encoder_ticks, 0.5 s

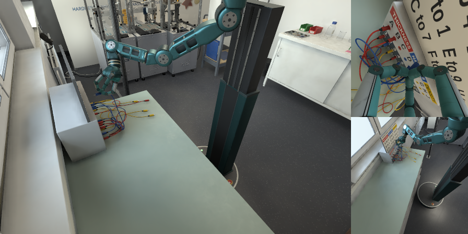R joints 34 51 54 40 -110 18, 658 -225 243, 68 9 -73, 48 -81 34, 1, tips 0 -10 137, 5 3 133, -9 5 137. Torso joints 818. Base. Camera 753 685 792, -40 -65 -64, -86 50 2
2431,2624,2662,2508,794,2253,1,0,-10,137,5,3,133,-9,5,137,818,0,0,2048

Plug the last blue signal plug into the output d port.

2417,2634,2707,2517,819,2370,0,0,1,129,-3,-2,127,4,-3,126,818,0,0,2048
